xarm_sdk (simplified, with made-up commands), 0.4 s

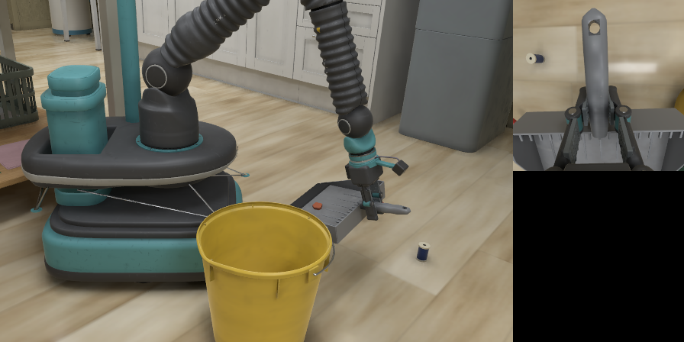R 572 -200 230, 30 -10 -95, -67 -73 -14, 20. Camera 205 -1216 798, 7 91 -42, 100 -6 4
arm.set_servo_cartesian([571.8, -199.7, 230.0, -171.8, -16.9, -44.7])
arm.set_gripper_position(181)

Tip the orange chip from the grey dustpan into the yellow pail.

arm.set_servo_cartesian([573.4, -204.2, 275.4, -174.5, -13.4, -45.0])
arm.set_gripper_position(6)
